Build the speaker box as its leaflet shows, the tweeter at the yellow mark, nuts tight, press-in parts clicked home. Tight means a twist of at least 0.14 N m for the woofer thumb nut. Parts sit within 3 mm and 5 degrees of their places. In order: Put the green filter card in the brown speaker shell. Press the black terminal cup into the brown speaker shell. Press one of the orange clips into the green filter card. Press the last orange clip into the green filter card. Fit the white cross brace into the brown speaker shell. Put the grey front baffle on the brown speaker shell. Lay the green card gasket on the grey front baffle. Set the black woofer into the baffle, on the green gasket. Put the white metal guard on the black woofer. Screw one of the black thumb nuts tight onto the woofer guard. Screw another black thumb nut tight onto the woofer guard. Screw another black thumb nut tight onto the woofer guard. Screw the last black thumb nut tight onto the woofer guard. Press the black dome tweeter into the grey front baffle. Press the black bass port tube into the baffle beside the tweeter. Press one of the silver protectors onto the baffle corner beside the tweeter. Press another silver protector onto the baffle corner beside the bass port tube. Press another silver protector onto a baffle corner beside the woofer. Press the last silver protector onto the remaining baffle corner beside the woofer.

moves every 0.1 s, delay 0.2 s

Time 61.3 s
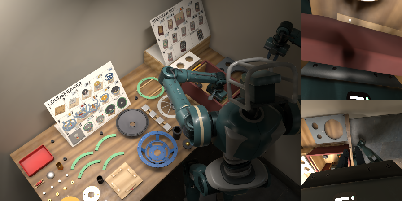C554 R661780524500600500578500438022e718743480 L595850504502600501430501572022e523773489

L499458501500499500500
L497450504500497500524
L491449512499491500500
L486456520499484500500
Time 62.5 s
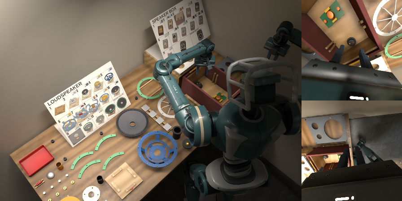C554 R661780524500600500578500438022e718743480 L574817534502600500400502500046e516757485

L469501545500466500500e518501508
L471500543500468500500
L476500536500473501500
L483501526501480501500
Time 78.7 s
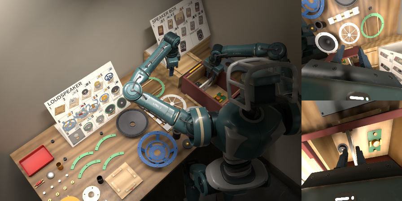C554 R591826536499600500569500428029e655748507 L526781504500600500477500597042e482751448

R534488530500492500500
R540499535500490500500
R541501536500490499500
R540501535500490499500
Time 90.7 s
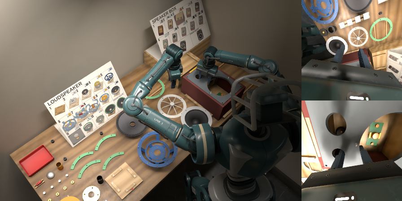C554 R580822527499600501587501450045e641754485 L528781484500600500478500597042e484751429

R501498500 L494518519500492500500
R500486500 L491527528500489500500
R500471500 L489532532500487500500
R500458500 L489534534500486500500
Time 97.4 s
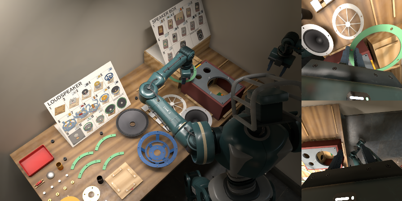C554 R662780504500600499580500439056e718735456 L551811510499600500504500600015e502759455

L548500485500531500500
L548500485500530500500
L546501486500528500500
L534507490500522499500e521501511
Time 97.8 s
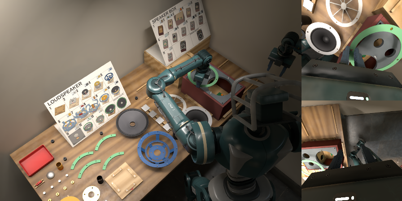C554 R662780504500600499580500439056e718735456 L573811503500600500549500587015e512759462

L521513494500514499500
L509510497
L502503499500501500500
L500500500
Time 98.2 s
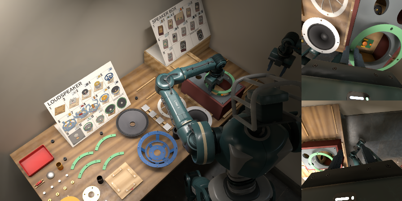C554 R662780504500600499580500439056e718735456 L586814500500600500571500570015e519760466

L500500500
L500502500
L500509501
L499516501
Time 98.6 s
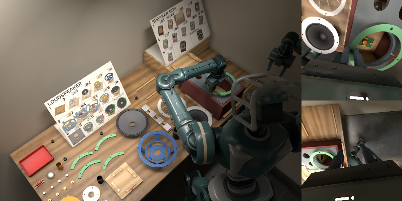C554 R662780504500600500580500439056e718735456 L586814499500600500571500570015e519760466

L499517501
L500514500
L500508500
hold
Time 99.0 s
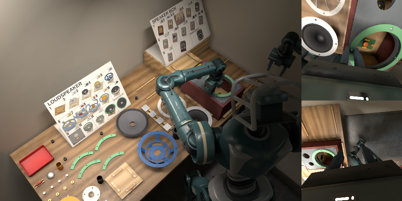C554 R662780504500600500580500439056e718735456 L586821500500600499571500570015e518764466

hold
hold
R490504495500489501508 L500500500500500500511
R479507489501477501500 L500498500500499500540
R469510485502467501500 L498487499500496500540
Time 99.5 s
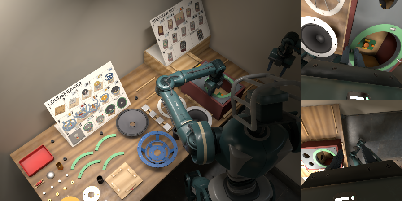C554 R662780504500600500581500441056e718735456 L586822500500600500571500570016e518764466

R464512482501460502500e490498510 L494476496500491499535
R462514481501457502500e488497512 L484480490498478498500
R461513480502456502500 L476491484497464498500
R461513481502457502500 L472498481496457498500e469497481
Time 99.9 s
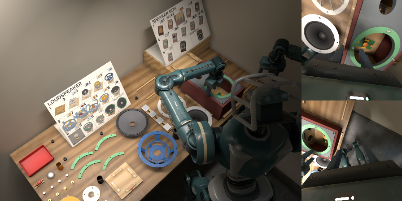C554 R648784497498600501599502489064e715735459 L584815498501600499563500578051e517762465

R461514481503457502500 L471500480496456498500e468498478
R461513481503457501500 L471500481495456498500e469498476
R461513481503457501500 L471500481494457498500
R461513480503457501500 L471500481494456499500
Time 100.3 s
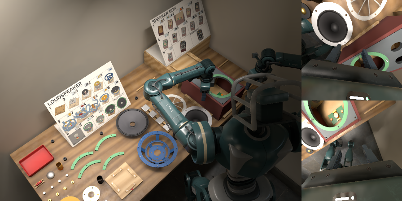C554 R629791488495600504581502559064e705735468 L570814489506600496497504600064e501760455

R462513481504458501500e471501517 L472500481493457500500
R462513481504458501500e469501516 L472500481493457500500
R462513481504457500500e466503517 L473504482493459500500
R462513481505457500500e464505516 L479519486494469500500
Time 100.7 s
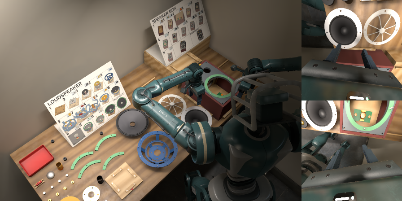C554 R612797479491599505529497596064e691735476 L558814481512599493437513577064e490761442

R461513481505458500500e462506514 L487534492496480500500
R461514481505457500500e460507512 L494537496498490500500
R462515481506458500500 L498530499
R463521481506459500500 L500517500
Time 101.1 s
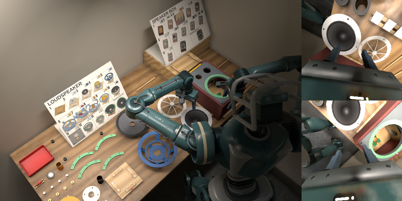C554 R595802471489599507466490593064e674738482 L552825476515598491415517550064e484766435

R465529482506462499500
R473538486505469499500
R481543490503478500500
R490538495502489501500
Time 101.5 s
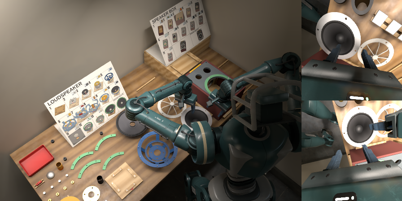C554 R581815463486599509421484560064e656745485 L552830476515598491415517550064e484767436

R496529498501496501500
R500516499
hold
hold
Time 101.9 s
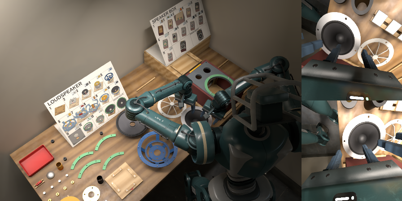C554 R578827462485598509416482551064e651751486 L552830476515599491415517551064e484767436

hold
R500511501 L500511500
R500522501500501500500 L501522501
R500525501 L501525501
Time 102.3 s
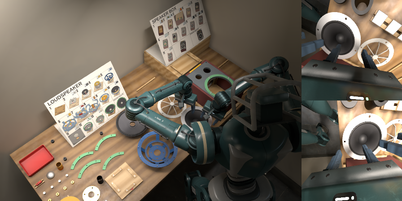C554 R578828462484598509416482551064e651751487 L552830476515599491415517551064e484767436

R500521500e495507501 L501521500
R500513499e496503500 L501513499
R500504500 L500504500
hold
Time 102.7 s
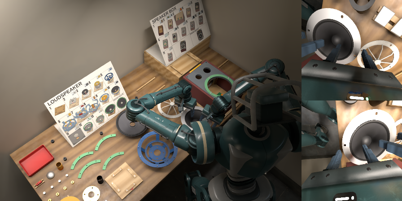C554 R578838462485598509416482552064e649756487 L552840476515598491415517551064e485772437

R500500500500500500470 L500499500500500500470
hold
L500500500
hold
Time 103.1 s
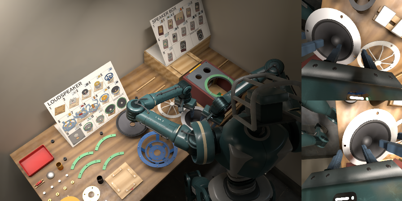C554 R578838462485598509416482552051e649756487 L552840476515598491415517551053e485772437

hold
hold
R495496504 L506497496
R495488504 L506489496499500498500
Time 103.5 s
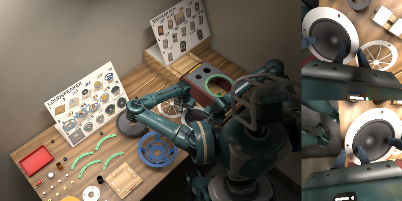C554 R580839461487599508416484552037e649756487 L550840477513599492415516550036e485772436

R494479503 L506481497
R494476503 L506478497e501489500
R495478504 L506480496
R495485504 L505487496
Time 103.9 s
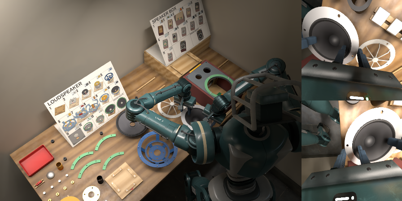C554 R580834461487599508416485552037e650755487 L551835477513599492415516550036e485770436

hold
hold
hold
R494484504 L506486496
R494470504 L506472496
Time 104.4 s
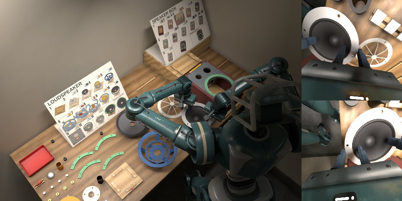C554 R580830461487599508416485552037e651752486 L551831477513599492415516550036e484767436

R494461504 L505463496
R495459504 L506461496
R494457504e507478494 L506459496
R495457505 L506459497
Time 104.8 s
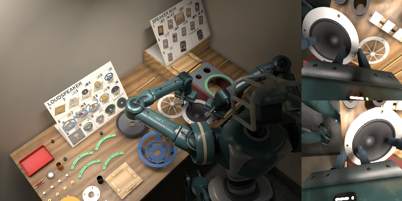C554 R580819461487599508416485552037e654746485 L550820477513599492415515550036e484763435

R497458508 L509460500
R501461513 L513463506
R508469522 L520471515
R515479529 L526482522e522486525
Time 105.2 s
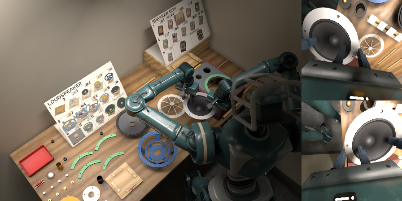C554 R580804462487599508416485552037e657740483 L551805478513599492415515550036e485758435

R518489533 L530491526
R519494534501500502500 L531496528
R519497535 L532499528499500497500
R519497535 L532499527
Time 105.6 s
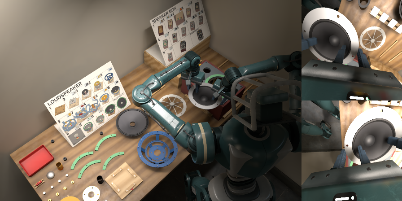C554 R588796471487599508416485552037e668739483 L558797488513599492415515550036e494752445

R520497535 L532498527
R519496534 L532498527499501497500
R519496535502499502500e523505496 L533499528
R520497535 L533500528499500497500
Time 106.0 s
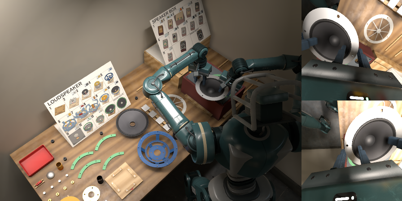C554 R598796485488599507416486552037e680744484 L568798501513599491415516549036e505752456

R519500534 L533502527499500497500
R517506531 L531507525e536502516
R513517526 L526518519
R508525519501499503500 L521527513
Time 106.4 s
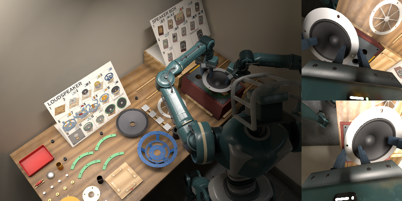C554 R609796499488599507416486552037e689747482 L579798515514599491414517549037e520753465

R501527511 L515529505
R496522505 L510524500
R495511502 L508513496
hold
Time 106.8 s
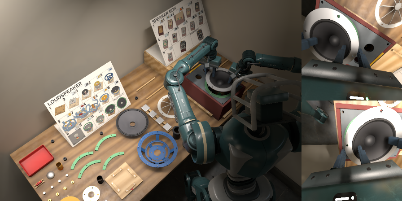C554 R615808506488599506416486552037e693755483 L584810522514599491415517549036e528759469

R495497502
L508498496
R495498502 L508500496
R495505501501501502500 L509507496498502498500
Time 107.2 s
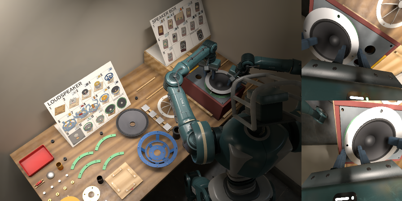C554 R615811506488599507416486552037e693755483 L584813522514599491415517549036e528759469

R495513500501502502500 L510515496498503498500
R495514501 L510517497
R495510502 L509513496
R495504502502500503500e500500500 L508506495
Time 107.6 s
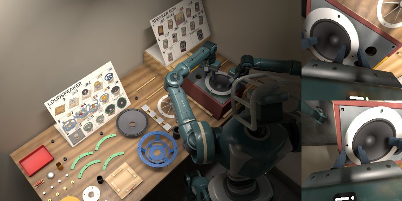C554 R615815506488599506416487553037e693757483 L585817522514599490415517551036e529762470

hold
L508499496
hold
R494496503501500503525 L508499496499501497526
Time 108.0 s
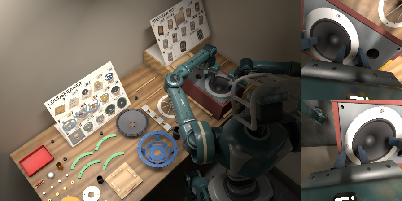C554 R615819505488599506417487554037e693758484 L585821522514599490416517551036e529764470

hold
R495496502502499502500
L502500499499500499500
hold
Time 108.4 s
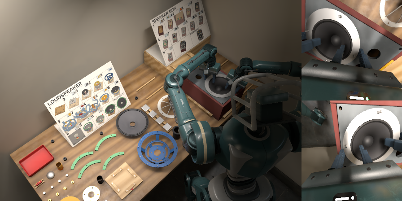C554 R613818506486599507417485554055e693758484 L587820521515598490416519552053e529764470

hold
R500499501 L497500500500499500481
R501488501 L489494497499493502500e490491495
R504475500499501500500 L478488493499485503500
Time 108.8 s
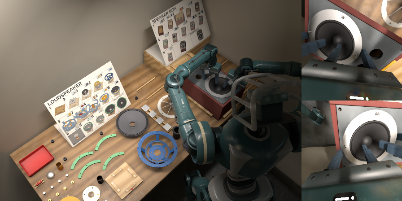C554 R613817506486599508417484553062e693758484 L587820521516598489417519552062e529764470

R511464499499503499500 L463489487499474505500
R520459499499505498500 L451496483499466507500
R530463499498507497500 L446500481499463507500
R538469499497509497500 L446500480499462507500e459489472
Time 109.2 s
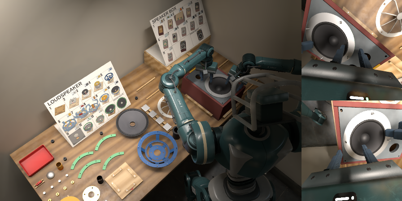C554 R617806506487599507418485556062e697752481 L575816517513599492404514525043e515759464

R542474498497511497500 L446502481499462506500e462490470
R545477498497511496500 L447504482500463505500
R546479498497511496500 L449515482500465505500
R545479498497511496500e523495479 L455526484501468505500
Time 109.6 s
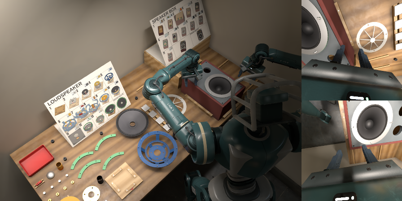C554 R633793505492600505427490567062e707749473 L552817508506600497405505470043e498756451

R545479498497511496500e520494480 L467538489501476504500
R543479498497511496500 L478546493500484503500
R535484499498509497500 L489542496500492501500
R525489500498506498500 L496533499
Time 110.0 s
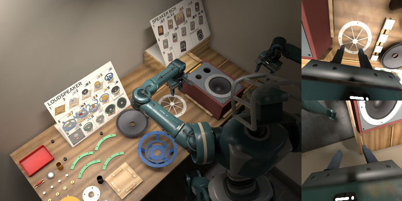C554 R653783504497600502438497579062e717747465 L535830502501600500425500434043e490761443

R513493500499503498500 L499518500500500500500
R504498500 L500506500
hold
hold
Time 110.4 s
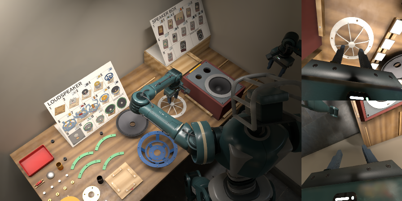C554 R662779504500600500445500583062e719747462 L533842501500600500428500430043e490765443

R500500500
hold
hold
L500499501
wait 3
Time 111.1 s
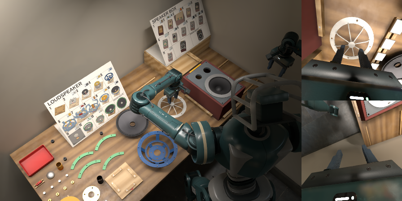C554 R662779504500600500445500583062e719747462 L533841501500600500428500431043e490765443

L500511500e503501504
L500522500
L500525499500500501500
L500521499
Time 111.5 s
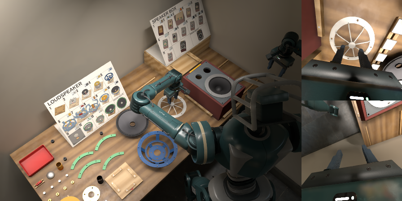C554 R662779504500600500444500583062e719747462 L533846501500600500428500431043e490766444

L500512500
hold
hold
L500500500500500500460
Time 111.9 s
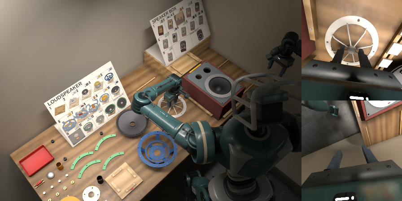C554 R662779504500600500445500583062e719747462 L533851501499600500428499431043e491769445

L500500500500500500460
L500500500500500500460
L500500500500500500466
hold
hold
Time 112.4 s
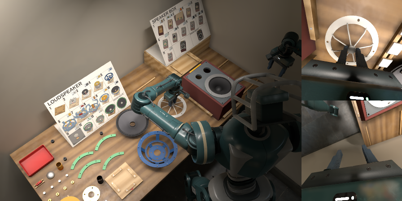C554 R662779504500600500445500583062e719747462 L533851501499600500428499431024e491769445

L500499500
L500491500
L500482500
L500478500
L500481500
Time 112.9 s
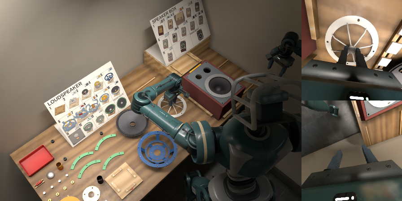C554 R662779504500600500445500583062e719747462 L533849501499600500428499431024e491768445

L500489500
L500496500
hold
hold
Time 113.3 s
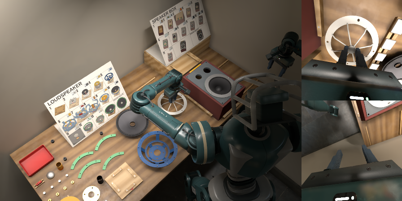C554 R662779504500600500445500583062e719747462 L533842501499600500428499431024e490765444

L500486500
L500471499e499486496
L502457499e499479494
L504451500
L512449502
